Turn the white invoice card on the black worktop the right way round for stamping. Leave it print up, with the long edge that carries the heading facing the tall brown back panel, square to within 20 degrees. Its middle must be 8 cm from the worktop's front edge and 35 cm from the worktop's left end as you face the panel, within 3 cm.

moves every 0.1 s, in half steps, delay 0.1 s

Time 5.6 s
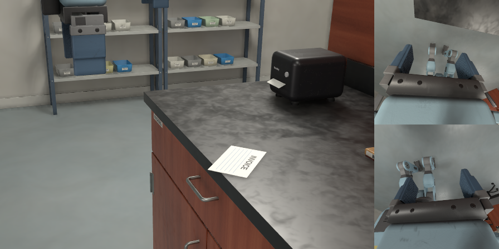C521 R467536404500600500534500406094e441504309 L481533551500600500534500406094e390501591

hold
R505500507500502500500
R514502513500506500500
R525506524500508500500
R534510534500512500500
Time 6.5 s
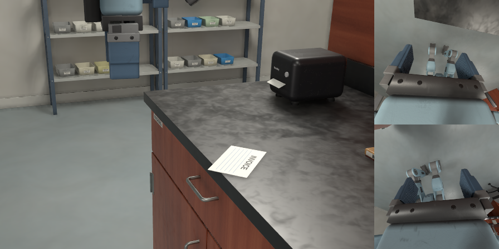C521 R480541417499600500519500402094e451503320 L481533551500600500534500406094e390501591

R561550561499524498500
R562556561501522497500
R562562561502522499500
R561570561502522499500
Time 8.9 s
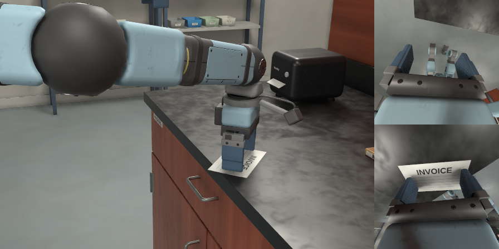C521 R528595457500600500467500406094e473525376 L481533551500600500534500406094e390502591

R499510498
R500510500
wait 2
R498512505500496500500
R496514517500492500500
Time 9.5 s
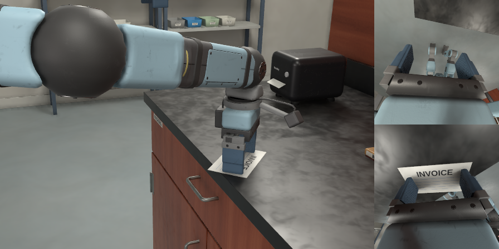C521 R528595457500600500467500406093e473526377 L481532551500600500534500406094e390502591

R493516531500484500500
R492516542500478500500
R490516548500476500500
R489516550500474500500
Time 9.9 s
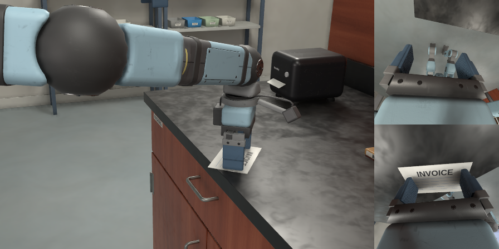C521 R527595462500600500478500403094e473527381 L481532551500600500534500406094e390502591

R487516551500474500500
R488516553500474500500
R488516553500472500500
R489516550500474500500
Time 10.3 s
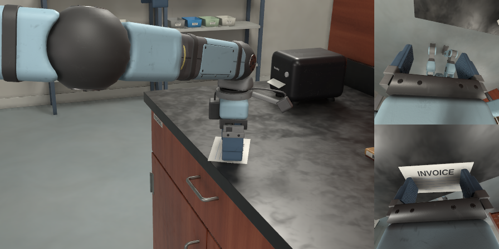C521 R525595472500600500497500400094e472528390 L481532551500600500534500406094e390502591

R489516550500474500500
R489516550500474500500
R488516553500474500500
R488516553500472500500
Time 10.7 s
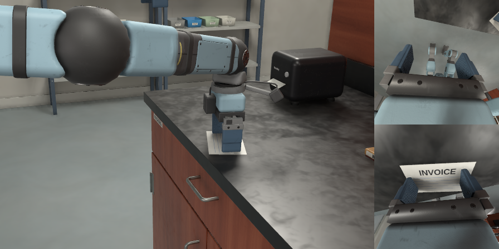C521 R523595483500600500516500401094e471529400 L481532551500600500534500406094e390502591

R489516550500472500500
R489516550500474500500
R489516546500478500500
R490516539500482500500
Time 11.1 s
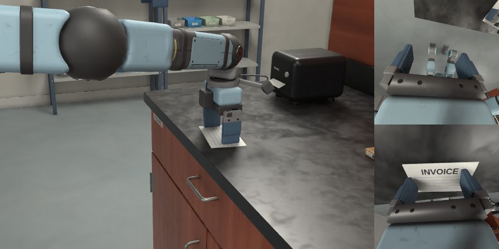C521 R521595493500600500535500406094e469530410 L481532551500600500534500406094e390502591

R493516529500486500500
R493516520500490500500
R497516512500494500500
hold
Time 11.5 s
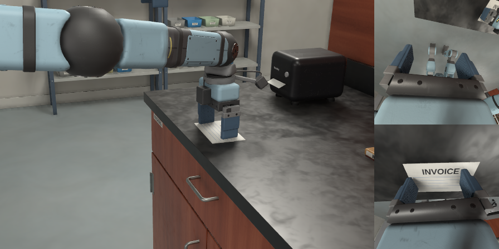C521 R519595499500600500545500411094e467531416 L481532551500600500534500406094e390502591

hold
R497514503
R497498503
R496480502
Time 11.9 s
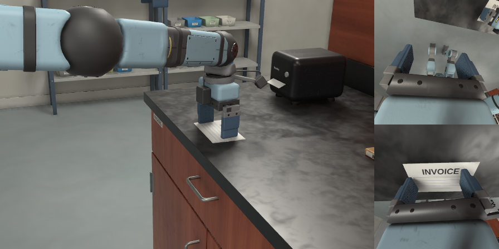C521 R519595499500600500546500411094e466531416 L481532551500600500534500406094e390502591

R496458495
R488440488
R478422473
R465410458e519438427 Le500498500
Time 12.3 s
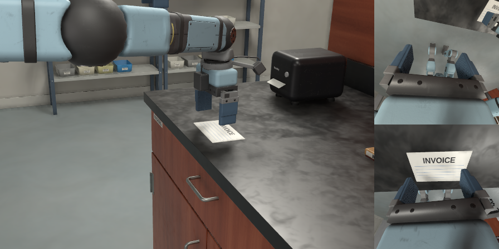C521 R517585498500600500546500411094e468526413 L481532551500600500534500406094e390502591

R456410447e517436412
R449420441
R456440447
R464462456
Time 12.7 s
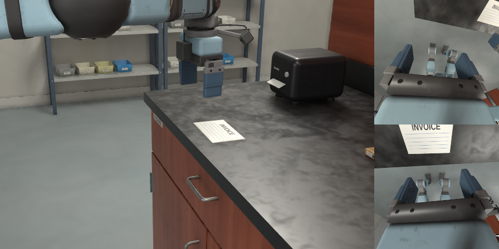C521 R507567486501600500546500411094e472513395 L481532551500600500534500406094e390501591

R474480470
R483490479
R489496489
R497500497
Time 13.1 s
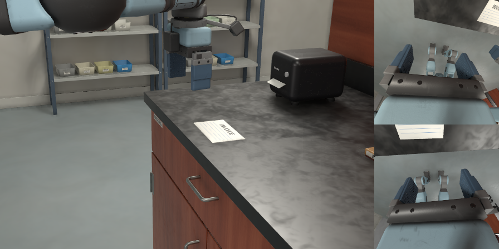C521 R502563480500600500546500411094e472509385 L481533551500600500534500406094e390501591

hold
hold
hold
hold
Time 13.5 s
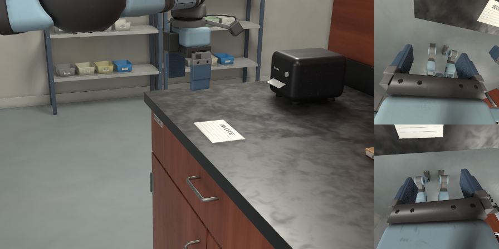C521 R502563480500600500546500411094e472509385 L481533551500600500534500406094e390501591

hold
hold
hold
hold
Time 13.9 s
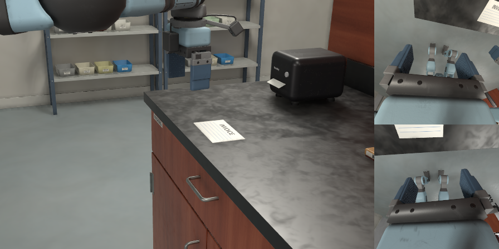C521 R502563480500600500546500411094e472509385 L481533551500600500534500406094e390501591

hold
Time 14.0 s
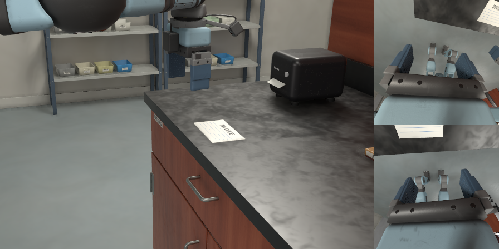C521 R502563480500600500546500411094e472509385 L481533551500600500534500406094e390501591

hold
hold
hold
hold
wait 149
done
